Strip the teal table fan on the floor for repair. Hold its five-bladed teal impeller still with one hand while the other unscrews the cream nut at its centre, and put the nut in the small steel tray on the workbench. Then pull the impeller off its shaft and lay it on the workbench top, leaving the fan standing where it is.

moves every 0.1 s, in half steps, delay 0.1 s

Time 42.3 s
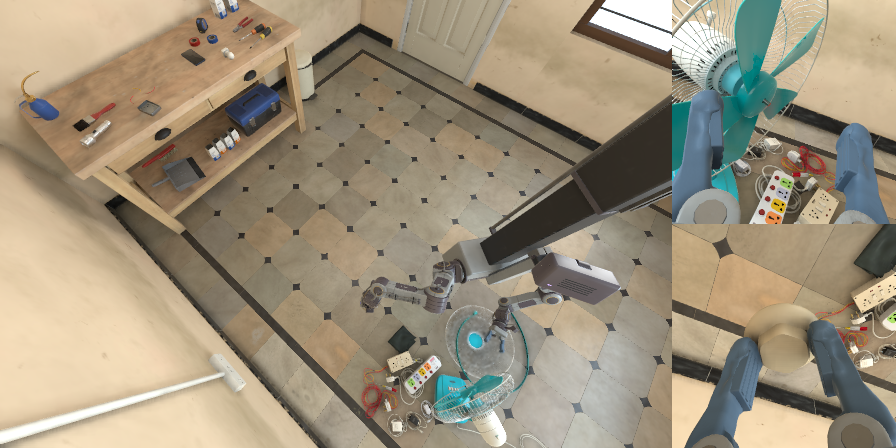C565 R532823294500600499600500499030e588753290 L695863249446485417417491556072e767839311

R498500501
hold
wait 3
R501500502 L497502504
L496502506
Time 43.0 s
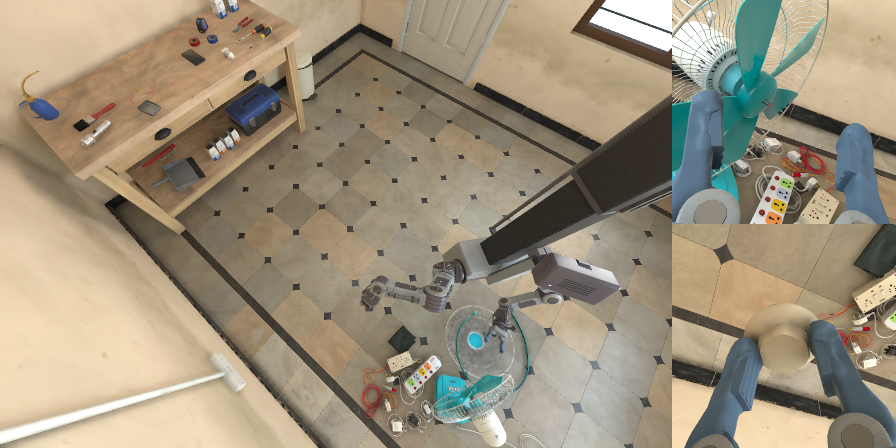C565 R532823294500600500600500497030e588753291 L695863249446485417417491556072e767839311

hold
hold
hold
R500500500
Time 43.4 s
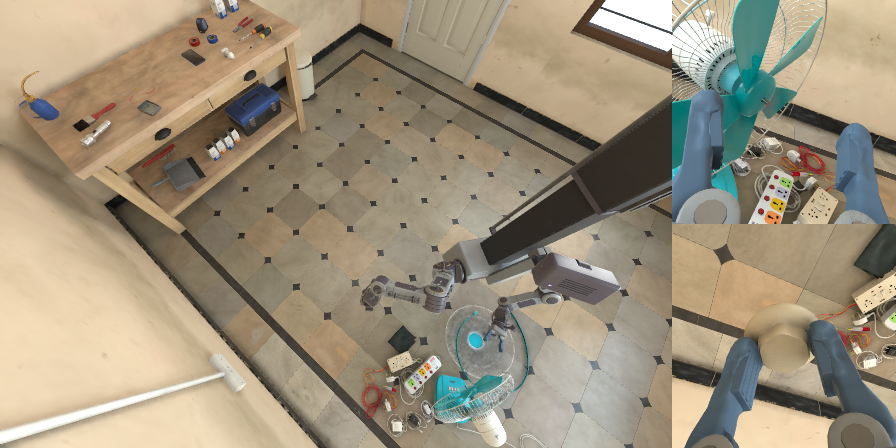C565 R532823295500600500600500497030e588753290 L694863249446485417417491556072e767839311

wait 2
R501496502e500494500 L500496500e500498504
R500488500e499488498 L500488500e500490504
R500480500e499480498 L500480500e500480504
R500472500e499472498 L500472500e500472500
R500464500e500464500 L502464499e500464500
